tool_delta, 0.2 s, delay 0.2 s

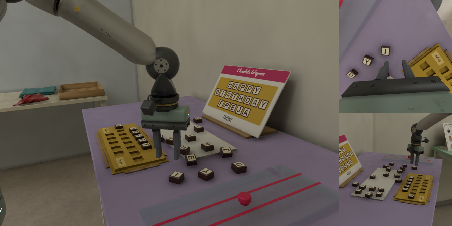R -15 265 559, 1 100 1, -96 1 28, 36. Camera 322, -1 27 96, 100 4 0

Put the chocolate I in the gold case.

R528471508499501525499
